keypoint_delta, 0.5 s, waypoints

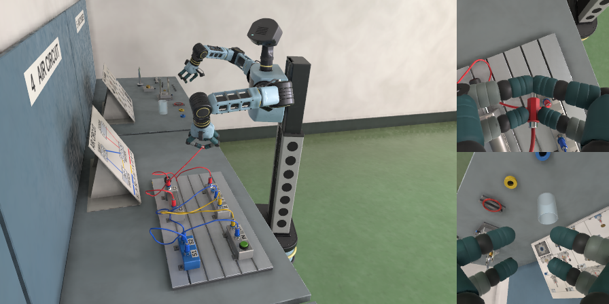R -238 544 2001, -43 87 25, -51 0 -86, 29, tips 19 -23 109, 19 23 109, -19 23 109, -19 -23 109. L -71 566 1167, 3 89 46, 100 1 -8, 0, tips 19 5 107, 19 -5 107, -19 -11 108, -19 12 108. Base. Camera 1586, 2 45 89, 100 -4 0

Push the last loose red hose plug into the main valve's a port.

R499499496498500497503501505t500500500i500500500m500500500r500500500 L499502496500500501500500501t500493494i500511491m500513489r500487490 B493480509
